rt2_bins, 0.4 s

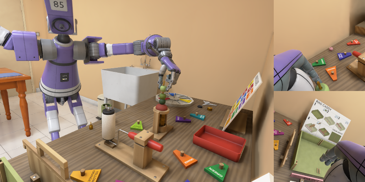R 486 -317 1144, 0 0 -100, 100 0 0, 96, tips 15 -12 123, 21 106 124, 4 106 125, -13 107 122. L 675 293 978, 3 -32 -95, -100 -10 0, 14, tips 15 -26 125, 15 -66 126, 7 -44 69, -10 -41 61. Base. Camera 1154 -179 1144, -79 54 -27, 55 83 5

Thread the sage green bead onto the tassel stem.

0 128 128 128 128 128 128 0 128 128 128 128 128 128 128 128 128 128 128 128 128 128 120 128 128 128 255 128 128 128 128 128 128 128 128 128 128 128 128 128 128 128
